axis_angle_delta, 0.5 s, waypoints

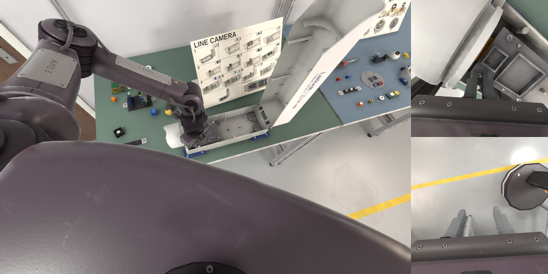R 107 -541 1046, 0 0 -100, -50 86 0, 50. L 360 152 903, 0 0 -100, 92 -40 0, 8. Base. Head 20 66. Camera 109 19 1600, 38 14 -91, 34 -94 0

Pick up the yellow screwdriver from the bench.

right position: 0.0 0.0 0.0; rotation: -0.85 0.52 -0.08 0.1
left position: 0.0 0.0 0.9; rotation: -0.98 -0.17 0.07 0.1; gripper: 2.3
